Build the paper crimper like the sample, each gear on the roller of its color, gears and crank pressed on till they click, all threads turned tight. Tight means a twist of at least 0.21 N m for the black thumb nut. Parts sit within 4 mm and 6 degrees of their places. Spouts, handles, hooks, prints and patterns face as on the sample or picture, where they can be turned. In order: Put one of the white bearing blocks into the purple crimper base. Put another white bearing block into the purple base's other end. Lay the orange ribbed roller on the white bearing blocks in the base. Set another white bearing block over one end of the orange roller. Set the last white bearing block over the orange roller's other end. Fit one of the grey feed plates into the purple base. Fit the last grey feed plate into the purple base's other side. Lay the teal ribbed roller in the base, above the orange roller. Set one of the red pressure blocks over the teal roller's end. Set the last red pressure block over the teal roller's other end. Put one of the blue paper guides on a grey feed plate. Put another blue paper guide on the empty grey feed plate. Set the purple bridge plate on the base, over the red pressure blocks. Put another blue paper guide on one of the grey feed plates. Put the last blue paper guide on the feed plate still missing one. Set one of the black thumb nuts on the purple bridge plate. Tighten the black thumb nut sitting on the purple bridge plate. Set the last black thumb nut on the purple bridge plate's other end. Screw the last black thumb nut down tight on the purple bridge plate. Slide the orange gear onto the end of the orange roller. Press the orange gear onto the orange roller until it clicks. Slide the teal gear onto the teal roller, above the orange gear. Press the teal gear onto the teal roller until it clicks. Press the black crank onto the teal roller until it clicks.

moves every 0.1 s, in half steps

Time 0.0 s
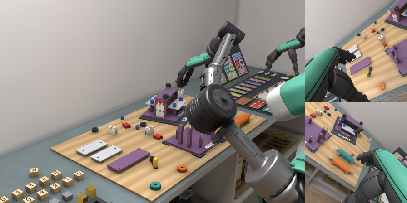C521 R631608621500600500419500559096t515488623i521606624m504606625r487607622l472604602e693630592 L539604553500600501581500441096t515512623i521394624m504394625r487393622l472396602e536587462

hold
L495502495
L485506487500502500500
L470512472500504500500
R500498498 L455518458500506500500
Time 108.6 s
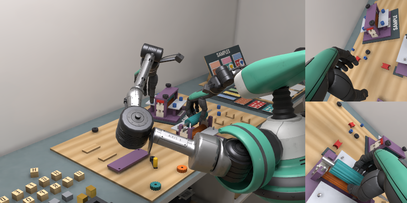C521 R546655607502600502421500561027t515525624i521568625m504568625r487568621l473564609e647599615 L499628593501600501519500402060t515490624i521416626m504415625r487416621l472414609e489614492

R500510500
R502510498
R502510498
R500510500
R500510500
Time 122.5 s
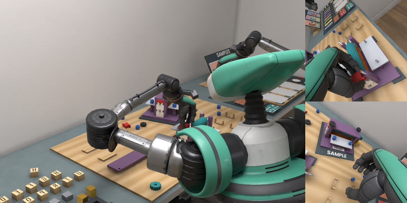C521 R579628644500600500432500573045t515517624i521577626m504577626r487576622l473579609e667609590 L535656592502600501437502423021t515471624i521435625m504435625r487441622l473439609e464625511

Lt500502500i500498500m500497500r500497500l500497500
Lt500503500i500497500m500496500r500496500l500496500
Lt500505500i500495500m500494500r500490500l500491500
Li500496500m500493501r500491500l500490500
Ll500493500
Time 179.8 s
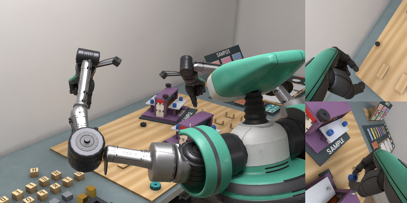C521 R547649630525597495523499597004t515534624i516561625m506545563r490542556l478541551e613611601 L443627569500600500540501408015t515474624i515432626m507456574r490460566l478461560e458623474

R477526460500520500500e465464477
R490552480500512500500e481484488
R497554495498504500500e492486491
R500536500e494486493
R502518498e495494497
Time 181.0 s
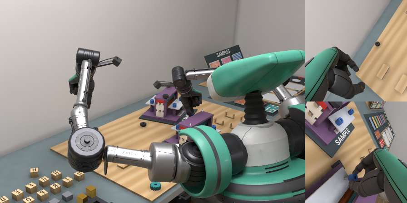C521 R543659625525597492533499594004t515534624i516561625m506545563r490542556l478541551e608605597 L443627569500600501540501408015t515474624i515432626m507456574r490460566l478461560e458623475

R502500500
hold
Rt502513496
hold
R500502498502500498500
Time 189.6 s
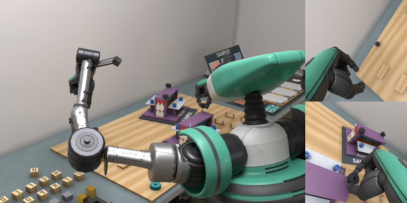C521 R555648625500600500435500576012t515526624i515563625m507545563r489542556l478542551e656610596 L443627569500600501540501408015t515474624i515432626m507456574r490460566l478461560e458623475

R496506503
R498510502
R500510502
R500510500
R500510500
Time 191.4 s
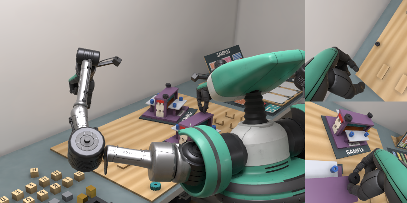C521 R555652625501600499477501597014t515526624i515565626m507545563r489542556l478542551e647605598 L443627569499600501540501408015t515474624i515432626m507456574r490460566l478461560e458623474

R500500500500604500500i500497499e406466501
R500500500502606498500t500501500i500495499
R502500498502606498500t500502500e401462484
R502500498500604498500i500495499e402456471
R502498498500604498500i501495498e406456462
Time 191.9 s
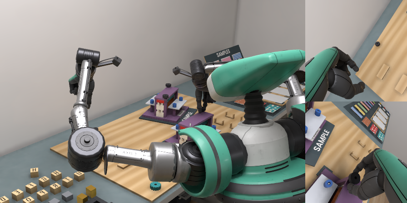C521 R555652625500600500563500578014t515526624i515565626m507545563r489542556l478542551e623596596 L443627569499600500540501408015t515474624i515432626m507456574r490460566l478461560e458623475

R500498498500604498500t500503500i501494498e412478469
R500498498502592500500t500498500i500499499e427488474
R500498498502566500500t500496500i500504499m500498503r500500503l501498502
R500498498500532500500t500495500i500505499m500498505r500499504l500499503
R500498500498494500500t500497499i500505499m499500506r501497504l501498505
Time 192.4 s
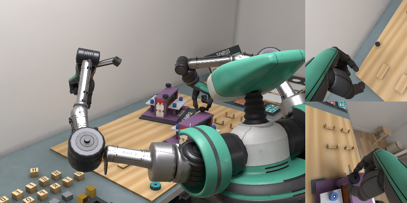C521 R555652625501600500598499522018t515523625i515568625m507543566r490542559l478541553e608594591 L443627569500600500540501408015t515474624i515432626m507456574r490460566l478461560e458623475

R500500500500456500500t500499500i500503500m499500506r500499505l500499504
R502500500500418502500t500501500i500502501m499500506r500500504e553474497
R502498500500394502500m500500502r500501503l500500502
R502496500500386500500m500500502r500500502
R500498500500384500500i500499500m500500502r500500502l501500502e604514519
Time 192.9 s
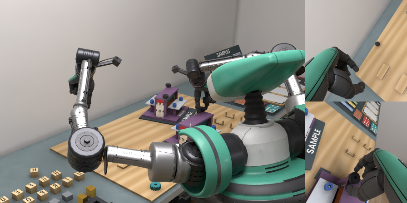C521 R555652625501600500561500579020t515523624i515572625m506543572r490541564l478540558e622590591 L443627569500600501540501408015t515474624i515432626m507456574r490460566l478461560e458623475

R500500500498384500500m500500502
R502500500498384502500
R502500498500384502500e610544508
R502500498500384502500l500499501
R502498500498384502500
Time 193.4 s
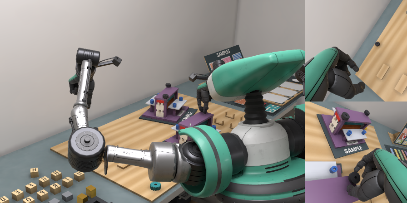C521 R555652625501600500464501593020t515523624i515572625m506543574r490541566l479539559e649600594 L443627569500600501540501408015t515474624i515432626m507456574r490460566l478461560e458623474

R502500502498386500500e568558502
R501500504498392502500
R500500502498394502500
R500500502498392502500e497566525
R500500502498390502500
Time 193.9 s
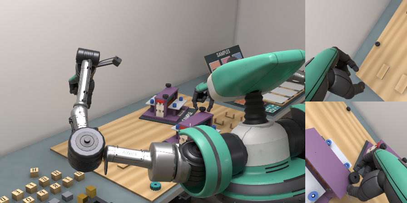C521 R555652625501600501403501523020t515523624i515572625m506543574r490541566l478539560e658614597 L443627569500600501540501408015t515474624i515432626m507456574r490460566l478461560e458623475

R500502502496388501500
R498500500496392501500t500504500i500497500 L500500500
R498500498498414500500t500505500i500496500
R500500498498448502500t500505500i500496500
R502500500500490500500i500496500
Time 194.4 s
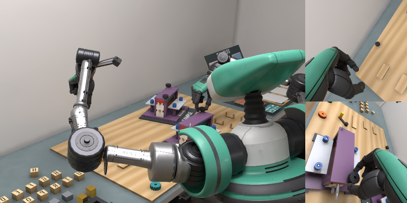C521 R554652625500600499415500447014t515527625i515568625m506543574r490541566l478539560e645621603 L443627569500600500540501408015t515474624i515432626m507456574r490460566l478461560e458623475

R502500500500530500500t500504499i500497499l501500499
R502498500502572498500t501513496i501488496m500500498r500500498l501501498e552486483
R502498500500600498500t503524492i503478492m500500497r500500497l501500497
R500498500500612500500t504528489i504473489m500500497l501500497e559474471
R500496498502612502500m500500497r500500497l501500497
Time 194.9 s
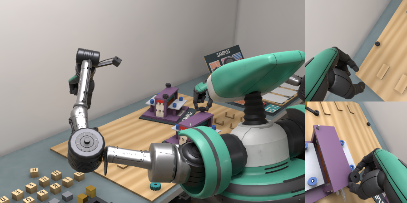C521 R555653625502600499400502505009t515530624i515565624m506543571r490541563l479539557e656618599 L443627569500600500540501408015t515474624i515432626m507456574r490460566l478461560e458623475

R500496498502610500500t504529489i505473490m500500497r500500497
R500498498500612500500m500500497l500500498e492456489
R498498500500614500500t504526490i505475490m500500497r500500497l500500498
R500498500502616500500t503523492i504479492m500500497l500500498e447442499
R498498498502618498500t503517495i501485495m500500497r500501497l500501498
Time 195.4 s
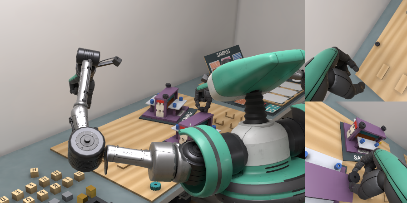C521 R555653625500600499449501586008t512530624i519564625m506543567r490540559l479539554e653607596 L443627569499600500540501408015t515474624i515432626m507456574r490460566l478461560e458623474

R498498500502618498500t505516495m500500497
R498498500502618498500t506516495i500486495m500501498l500501499e394458502
R500498500500618498500t506515496i501488497m500501498r500501499l500501499
R500498500500618498500t505515496m500501499e387468489
R500498500499618496500t504518495i502486496l500501499e389468478
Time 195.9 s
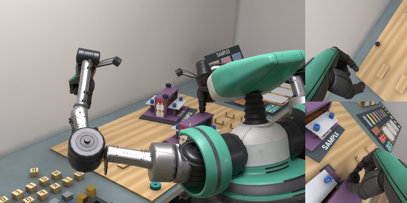C521 R555652625499600500547501588011t514529624i516564625m506544563r490542557l478541552e628598596 L443627569499600501540501408015t515474624i515432626m507456574r490460566l478461560e458623475

R500498500499618496500t504516495i502488496r499501499e394472471
R500500500499614496500t503512497i501491498e400484470
R498498500500592498500t501505499i500497499r500501500e428494476
R500498500500560500500t500499500i500501500r501499501
R500498500498518500500
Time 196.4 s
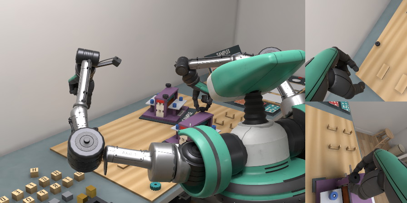C521 R555652625500600501597499524012t513528624i515566625m506545563r490542557l478542551e608594591 L443627569500600501540501408015t515474624i515432626m507456574r490460566l478461560e458623475

R500498500498480500500t501498500i500501500
R500498498498436500500t501498500i500502500
R502500498498404500500t501496500i500504500e567472496
R502500498500388500500t501496500i500503500m500500502r500500501l500499501
R502498498500386500500m500499506r499500503l501498503
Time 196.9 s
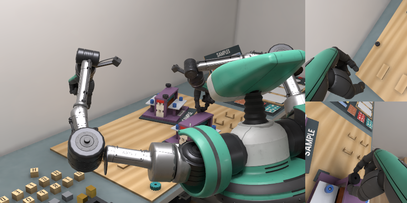C521 R555652625500600500569500572019t514523624i516569625m506545563r491541557l478541551e620590591 L443627569500600501540501408015t515474624i515432626m507456574r490460566l478461560e458623475

R500498498498384500500i500501500m500500506r499499504l501498505e606522521
R500498500498384500500m500500506
R502500500500384502500m500500505r500499505
R502500500500384502500m500499504r500500505l500500502
R502500498498384500500m500500503r500500504e594554501
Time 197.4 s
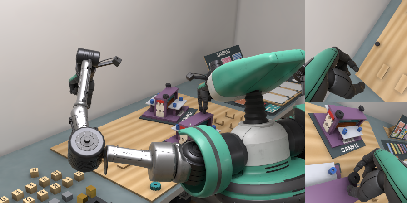C521 R555652625501600500474501596020t515522624i516571625m506544572r490540564l479539556e647599595 L443627569500600500540501408015t515474624i515432626m507456574r490460566l478461560e458623474

R502500500498386500500m500500502l500500502
R502500502498388502500i499500500
R501498504498392502500l500500502
R500500502498394502500
R500502502496392501500e484564530
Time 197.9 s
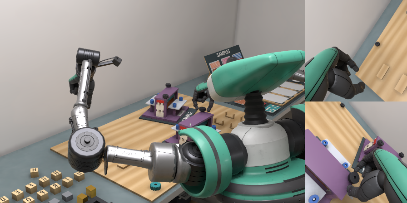C521 R555652625501600500405501532020t515522624i515571625m506543574r490540566l478539559e658612596 L443627569500600501540501408015t515474624i515432626m507456574r490460566l478461560e458623475

R500502502496388501500
R500504502496386501500t500501500
R498498498498402502500t500505500i500496500
R497498496498430502500e448504515
R500498498498460500500t500505500i500496500
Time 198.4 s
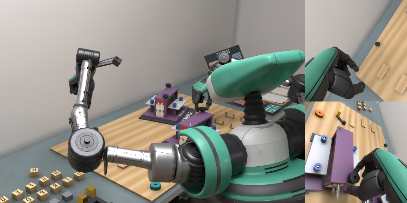C521 R555652625500600499414500449015t515526624i515568625m506543574r490540566l478539559e646622603 L443627569500600500540501408015t515474624i515432626m507456574r490460566l478461560e458623475

R502498500500484500500i500497500
Rt501512497i502488497m500500498r500500498l501500498
R500502500500500500500t503524492i504477492m500500497r500500497
Rt503529488i505471488m500500497l501501497
Rt503528489m500500497r500500497
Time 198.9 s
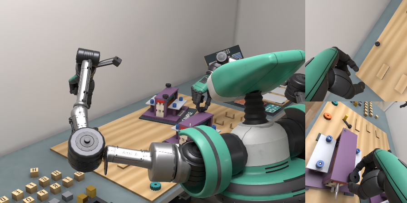C521 R555652625500600499418500443009t515530624i516565625m507544571r490540564l479539557e644621603 L443627569500600500540501408015t515474624i515432626m507456574r490460566l478461560e458623475

R500498498500510500500t503528489i504472488m500500497r500500497l501500498
R500498498502526500500m500500497l500500498
R500498498502556498500t503525491i503476491m500500497r500500497l500500498
R502498498502588498500t504522492i501478492m500500497l500500498
R502498498502608500500t506520493i500480493m500500497r500501497l500501498e566478474
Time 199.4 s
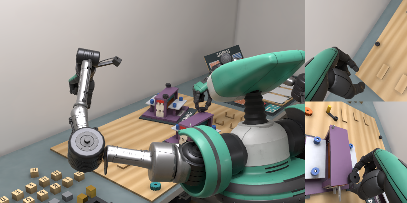C521 R555652625502600500403502476009t512530624i519564625m507544567r490540560l479540554e652620601 L443627569500600500540501408015t515474624i515432626m507456574r490460566l478461560e458623475

R500500500502612502500t507518494i500483494m500500497l500501498
R500500500500612502500t507515496i499486496r500501498l500501498e528464478
R500500498500610500500t506513496i499488496m500501498r500501498
R500500498500612500500t505512497i500489497l500501499
R500500498502614500500t503510497i501490497m500501499r499501499e455448499
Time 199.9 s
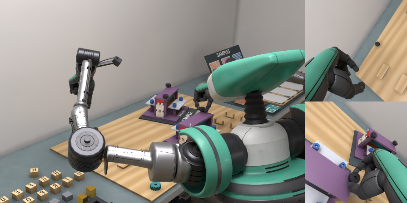C521 R555652625501600499426501567010t515529624i515565625m507545563r490542556l478541551e657612596 L443627569500600500540501408015t515474624i515432626m507456574r490460566l478461560e458623475

R500498500502618498500t503510498r499502499
R498498500502618498500t503511497i502489497
R498498500502618498500t503515496i502485496r500501500e396452503
R500500500502618498500t503518495i503483495
R500500500502618498500t504519494e385472495
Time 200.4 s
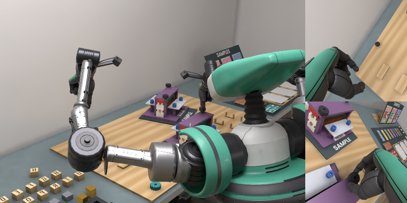C521 R555652625500600500519500598011t515529624i515564625m507545563r490543556l478542551e636600597 L443627569499600501540501408015t515474624i515432626m507456574r490460566l478461560e458623475

R500500498499618496500t503517495i502485495e388468482
R500500500499618496500t503515496i501486496e390464470
R500498500500618498500i501487496e397472466
R500498498502604498500t502508498i501493498e417490474
R500498500500576498500t500501500i500499500
